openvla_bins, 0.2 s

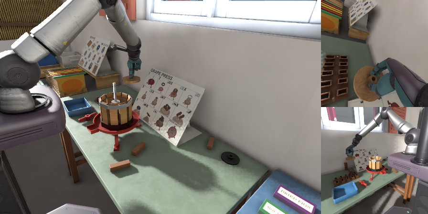R -177 -192 1123, -11 88 46, -4 -46 89, 18, tips 15 29 124, 23 62 125, 6 62 124, -10 42 56, -22 41 51. Base. Camera 569, 5 -89 -46

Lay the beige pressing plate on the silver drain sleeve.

131 131 84 130 107 117 9 128 128 128 128 128 128 128 128 128 128 128 128 128 128 128 128 128 128
